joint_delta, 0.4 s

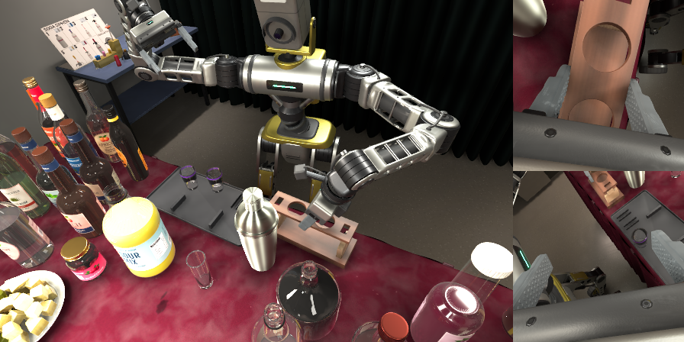R joints 98 81 -34 111 -40 92 6, 282 -250 364, 32 75 -58, 83 -52 -20, 110. L joints 92 44 -80 81 -68 91 -63, 494 177 93, -9 -41 -91, -98 22 0, 58. Torso joints 408. Base. Camera 965 272 694, -66 -31 -68, -35 93 -9

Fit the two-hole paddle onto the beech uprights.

L487503496501492488492490 B500500500
